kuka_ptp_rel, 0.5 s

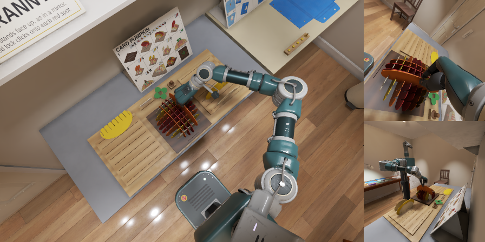R joints 81 62 -92 92 123 -58 -67, 520 -203 189, 1 8 -100, 14 99 8, 0, tips 15 40 125, 17 52 126, 7 44 67, -10 42 59, -21 41 54. Torso joints 766. Base. Camera 272 34 1082, 20 -19 -96, -65 -76 1

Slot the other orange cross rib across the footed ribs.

PTP_REL {A1 -1.32, A2 -0.29, A3 -0.02, A4 -0.46, A5 -0.14, A6 0.91, A7 -0.90}
